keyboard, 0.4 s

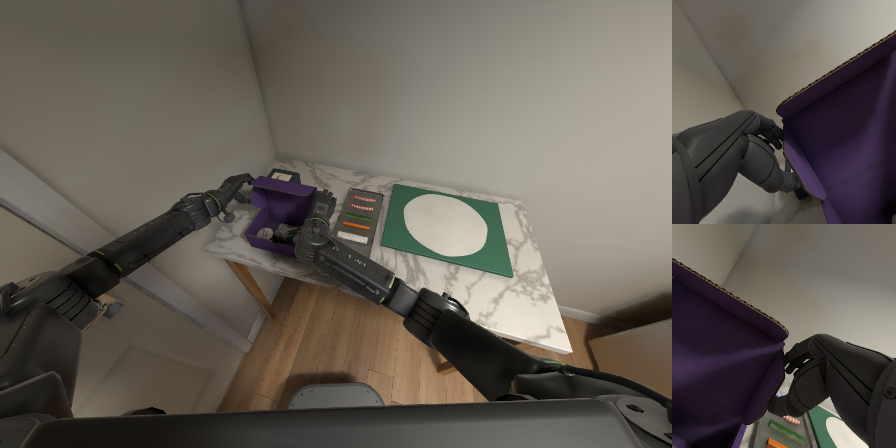R -51 493 478, -5 76 65, 26 -62 74, 40, tips 11 13 104, 17 66 105, 4 65 105, -10 66 102, -23 68 92. L -268 493 541, 37 76 53, -18 62 -76, 41, tips 12 -13 104, 17 -66 105, 4 -66 105, -10 -66 102, -23 -68 91. Base. Head -2 50. Camera 656, 0 77 64, 100 0 0

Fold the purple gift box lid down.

R> a6 r1 s1 i3 e5 j7 x1 thumb 0 0 1 L> d5 s4 k1 q5 l7 x1
